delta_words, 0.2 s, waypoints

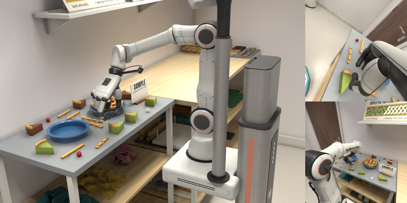R -206 627 1465, 4 100 4, -62 6 -78, 11, tips 24 44 155, 25 90 157, 9 61 106, -14 57 93, -31 55 85. Base. Camera 1564, -1 35 94, 100 4 0

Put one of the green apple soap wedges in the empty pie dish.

R right 2 down 13 away 2 open 1t500500500i500500500m500500500r500501500l501501500 B500500500
